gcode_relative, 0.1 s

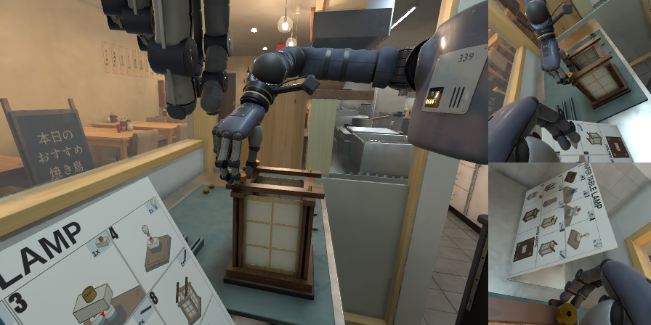R 508 57 239, 1 -1 -100, 55 83 0, 30, tips 15 24 124, 24 70 126, 6 69 125, -10 40 66, -21 39 59. L 520 370 384, 0 0 -100, 0 100 0, 20, tips 15 -29 124, 24 -65 125, 6 -64 125, -10 -40 66, -21 -39 60. Base. Camera 482 520 380, 4 -97 -24, -100 -5 2

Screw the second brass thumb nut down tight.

T1 G91 G1 X0.1 Y0.3 Z0.4 A0.2 B-0.1 C7.6 S30.4
T2 G91 G1 X0.0 Y0.0 Z0.0 A0.0 B0.0 C0.0 S20.4
